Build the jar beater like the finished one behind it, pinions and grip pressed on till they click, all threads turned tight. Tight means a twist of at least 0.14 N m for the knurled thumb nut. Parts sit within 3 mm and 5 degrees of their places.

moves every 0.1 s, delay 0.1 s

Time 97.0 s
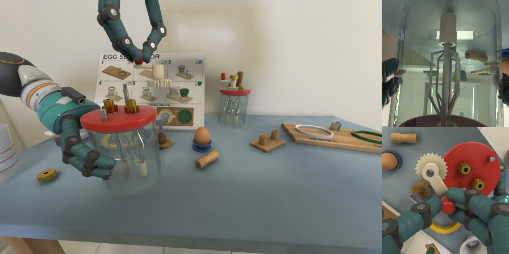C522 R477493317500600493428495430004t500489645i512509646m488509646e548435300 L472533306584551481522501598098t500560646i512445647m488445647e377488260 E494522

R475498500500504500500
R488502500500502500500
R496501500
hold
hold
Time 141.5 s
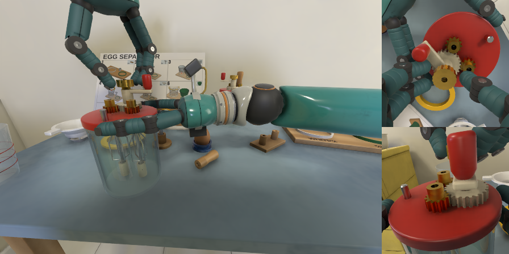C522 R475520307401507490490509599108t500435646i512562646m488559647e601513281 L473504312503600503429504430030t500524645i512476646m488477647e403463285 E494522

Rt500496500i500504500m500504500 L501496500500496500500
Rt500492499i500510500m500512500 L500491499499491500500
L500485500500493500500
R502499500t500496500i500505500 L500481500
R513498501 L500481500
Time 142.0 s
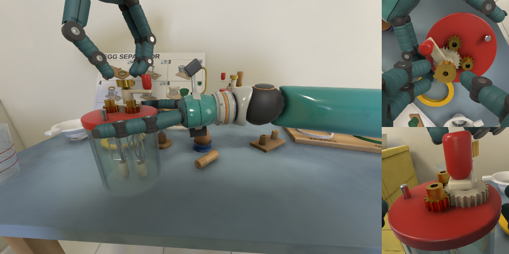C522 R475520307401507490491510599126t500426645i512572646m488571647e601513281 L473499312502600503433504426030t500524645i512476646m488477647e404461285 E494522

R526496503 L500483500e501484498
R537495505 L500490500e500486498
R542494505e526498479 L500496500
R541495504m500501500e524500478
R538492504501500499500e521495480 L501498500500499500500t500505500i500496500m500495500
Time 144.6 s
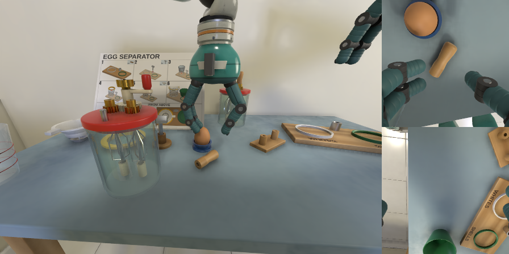C522 R574495300500600500490500599126t500426646i512573646m488573647e632450256 L511528318500600501594500465042t500530645i512471646m488471647e440464296 E494522

L498519500499500500500
L498527500
L498527501
L499523501
L500518500
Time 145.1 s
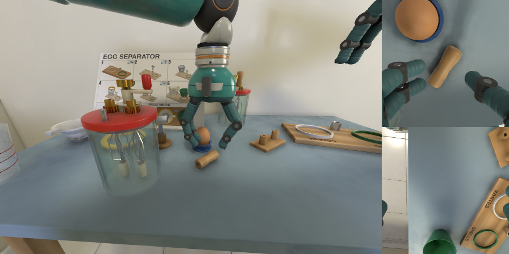C522 R574495300500600500490500599126t500426646i512573646m488573647e632450256 L510538319500600500594500465042t500530645i512471646m488471647e440470296 E494522

L500515500
L500513500
L500510499t500495500i500505500m500505500
L500505500
Lm500505500
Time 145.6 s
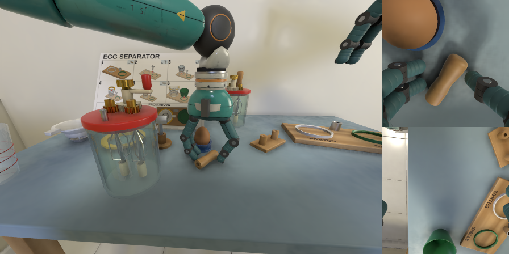C522 R574495300500600500490500599126t500426646i512573646m488573647e632450256 L510546319500600500594500465040t500529645i512472646m488472647e440474296 E494522

Lt500495500i500504500m500505500
Li500504500m500505500
Lt500496500i500504500m500505500
Lt500496500i500504500m500505500
Lt500496500i500504500m500505500
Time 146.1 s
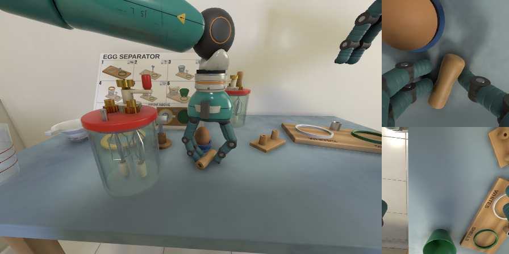C522 R574495300500600500490500599126t500426646i512573646m488573647e632450256 L510546319500600500594500465026t500522645i512478646m488480647e440474296 E494522

Lt500496500i500504500m500505500
Lt500495500i500504500m500505500
Lt500501500i500504500m500502500
Lt500498499i500501500m500502499
Lt500493497i500504498m500506497
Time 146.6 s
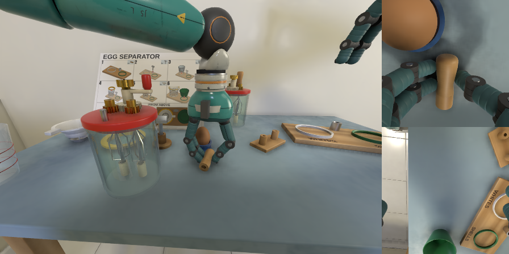C522 R574495300500600500490500599126t500426646i512573646m488573647e632450256 L510546319500600500594500465018t500518646i512483647m488484647e440474296 E494522

Lt500487495i500507497m500509496
L500498500t500486495i500509497m500509497
L500494499
L502490498t500488495
L505488495i500509497m500510497
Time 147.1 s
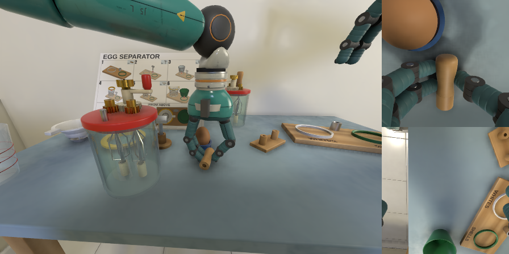C522 R574495300500600500490500599126t500426646i512573646m488573647e632450256 L510545319500600500594500465015t500517645i512483646m488485646e440474296 E494522

L508488493
L509488492
L507490494
hold
hold
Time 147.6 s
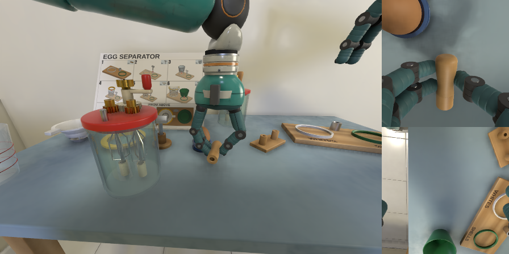C522 R574495300500600500490500599126t500426646i512573646m488573647e632450256 L514539315500600500594500465015t500516645i512483646m488485647e442470296 E494522

hold
L500500500e502489500
L500500499e506474500
Le509465499
L500501500499501500500e512464497
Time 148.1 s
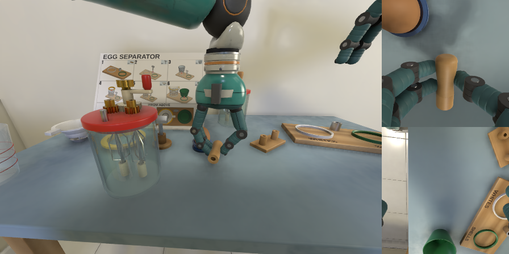C522 R574495300500600500490500599126t500426646i512573646m488573647e633450256 L514539315500600500594500465015t500516645i512483646m488485647e444465296 E494522

Le515465495
L500499500500500500500e516468494
Le518468492
L499501499e520471491
Le521472489
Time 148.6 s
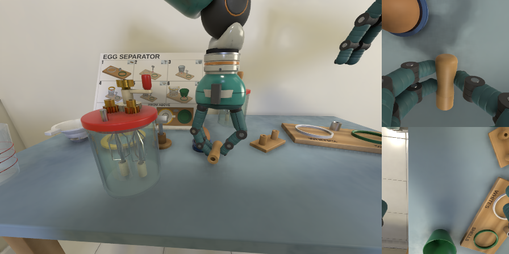C522 R574495300500600500490500599126t500426646i512573646m488573647e632450256 L514539315500600499593500465015t500516645i512483646m488485647e451447293 E494522

L500501500500500501500e521478489
Le524480488
L499501499e523482488
Re500498499 Le523482486
Le522487487
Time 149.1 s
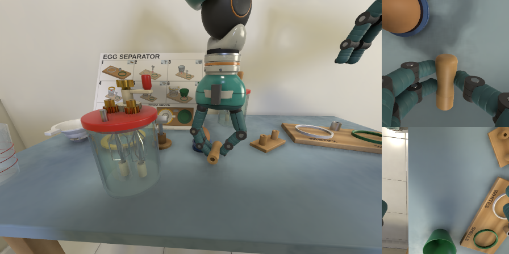C522 R574495300500600500490500599126t500426646i512573646m488573647e632450256 L514539315500600500594500465015t500516645i512483646m488485647e463434286 E494522

L500500500502501499500e519486486
L502495501513503496500e513476482
L504497498520505493500e512473479
L504497497516504493500e515479480
L503498498510503495500e516487483
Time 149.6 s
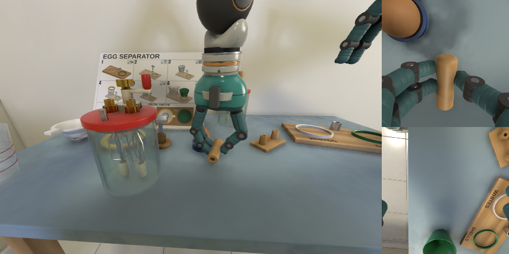C522 R574495300500600500490500599126t500426646i512573646m488573647e632449256 L514538316506599516592501461015t500516645i512483646m488485647e473424277 E494522

L502499499507502496500
L502499499507502496500
L502499499507502497500
L502500498506502497500
L502500498506502497500
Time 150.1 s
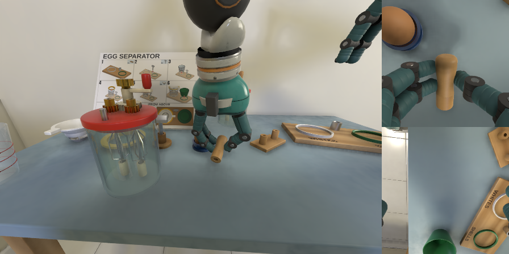C522 R574495300500600500490500599126t500426646i512573646m488573647e632449256 L516537316515594531590500457015t500516645i512483646m488485647e483418268 E494522

L501499500507501497500e521500483
L502498501507501496500e508500493
L500499503508501497500e499500501
L497500503509501498500
L498498503508501498500t500489496i500510496m500510496
